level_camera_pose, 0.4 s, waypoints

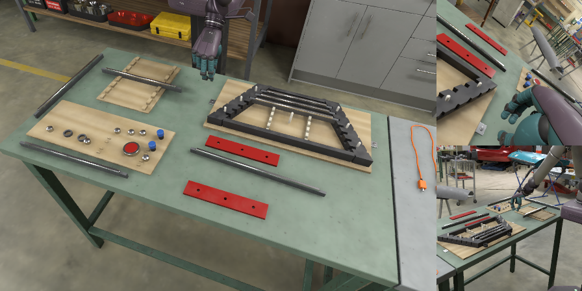R -1 557 757, 1 100 -3, -35 -3 -94, 17, tips 16 31 125, 24 62 125, 6 63 125, -10 40 66, -21 39 59. Base. Camera 1525, 3 77 63, 100 -4 0
R500639439501600497465497406017t500500500i500500500m500500500r500500500l500500500 B500500500

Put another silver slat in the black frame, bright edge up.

R459639452500600499467499406017
